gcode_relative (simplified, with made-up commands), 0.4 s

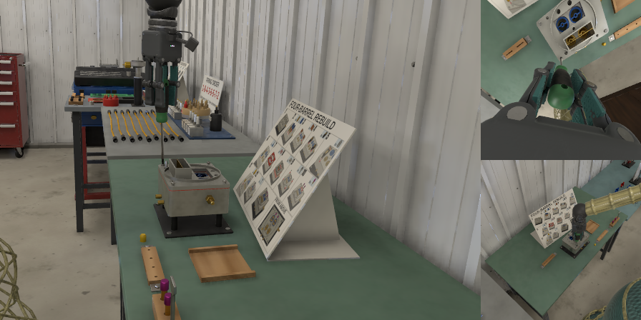R 589 135 272, -1 -1 -100, -30 -95 1, 31. Base. Camera 1010 -856 413, -21 94 -26, 97 24 6

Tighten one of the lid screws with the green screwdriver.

G91 G1 X0.7 Y1.6 Z0.7 A-0.2 B-0.1 C-16.7 S0.0
